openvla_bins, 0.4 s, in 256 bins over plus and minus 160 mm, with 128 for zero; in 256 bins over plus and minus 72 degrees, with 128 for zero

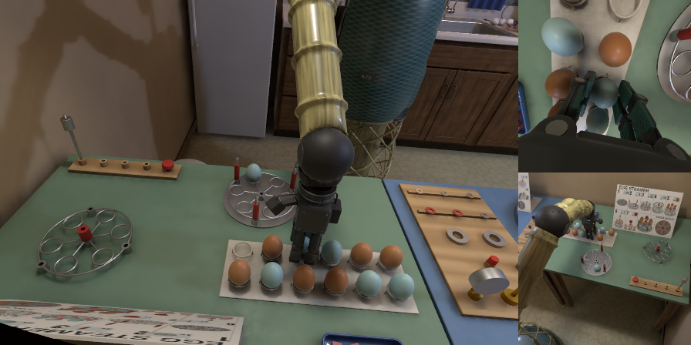R 90 151 612, -6 78 63, 13 -61 78, 41. Base. Camera 541, 6 -78 -62

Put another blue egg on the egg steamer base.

127 90 123 128 131 130 88 128 128 128
